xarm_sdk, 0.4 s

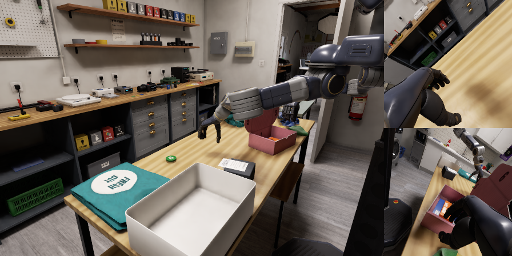R 443 -222 937, -21 19 -96, -14 96 23, 30, tips 15 24 125, 21 69 126, 4 69 126, -12 70 122, -28 72 109. L 513 355 916, 0 0 -100, -96 -28 0, 72, tips 15 -4 125, 21 -90 125, 4 -91 125, -13 -91 122, -28 -93 108. Base. Camera -311 983 1336, 80 -50 -33, -53 -85 -1
right.set_servo_cartesian([442.9, -221.9, 937.4, 166.8, -9.9, -169.3])
right.set_gripper_position(265)
right.move_thumb(15.2, 24.3, 124.5)
right.move_index(21.4, 69.0, 125.8)
right.move_middle(3.8, 69.3, 125.6)
right.move_ring(-12.3, 69.6, 121.6)
right.move_little(-27.6, 71.7, 109.4)
left.set_servo_cartesian([513.1, 355.2, 915.6, 179.8, 0.2, -73.8])
left.set_gripper_position(633)
left.move_thumb(15.2, -3.8, 124.6)
left.move_index(21.1, -90.0, 125.2)
left.move_middle(3.9, -90.7, 125.3)
left.move_ring(-12.6, -91.4, 122.0)
left.move_little(-27.9, -92.9, 107.9)
base.move(0.0, 0.0, 0.0)

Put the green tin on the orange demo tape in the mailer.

right.set_servo_cartesian([442.7, -222.1, 937.2, 166.8, -9.9, -169.3])
right.set_gripper_position(267)
right.move_thumb(15.5, 24.5, 124.7)
right.move_index(20.6, 69.3, 126.0)
right.move_middle(3.8, 69.4, 125.6)
right.move_ring(-12.3, 68.9, 121.6)
right.move_little(-28.1, 71.7, 109.4)
left.set_servo_cartesian([557.9, 447.8, 909.5, 180.0, 0.1, -70.0])
left.move_thumb(15.3, -3.5, 124.6)
left.move_index(21.0, -90.2, 125.2)
left.move_middle(3.9, -90.2, 125.3)
left.move_ring(-12.6, -91.2, 122.0)
